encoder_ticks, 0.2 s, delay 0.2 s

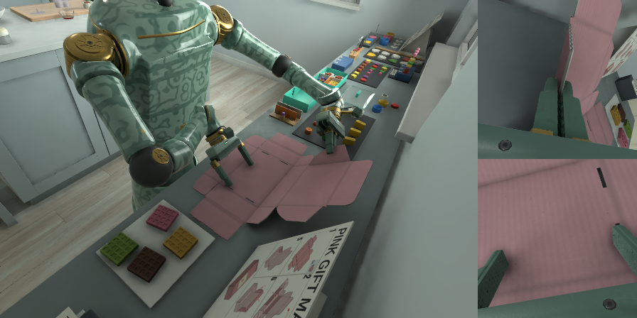R joints 77 18 -107 126 59 -129 156, 433 -41 798, 73 0 -68, 0 -100 0, 110. L joints 62 42 -55 81 126 -45 -3, 649 141 891, 43 -83 -36, -52 -55 65, 3. Torso joints 241. Base. Camera 732 -547 1389, -38 63 -67, 81 58 8
2929,2257,826,3477,2715,585,3823,110,2759,2527,1427,2971,3486,1531,2012,3,241,0,0,2048

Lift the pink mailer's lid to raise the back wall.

2927,2261,817,3464,2706,623,3807,110,2687,2496,1565,2922,3694,1313,1758,0,240,0,0,2048
